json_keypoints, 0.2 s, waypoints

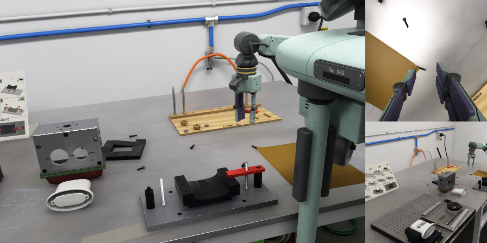R 513 106 128, 0 0 -100, 85 53 0, 36. Base. Camera -461 563 516, 91 -22 -35, -25 -97 -6
{"arm": {"points": [513.8, 106.2, 248.3, 489.6, 91.5, 128.4, 536.8, 121.3, 128.2]}, "base": [0.0, 0.0, 0.000]}

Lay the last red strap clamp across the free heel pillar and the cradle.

{"arm": {"points": [568.2, 81.2, 248.3, 541.1, 81.8, 128.2, 596.3, 81.2, 128.4]}, "base": [0.1, 0.2, 0.000]}
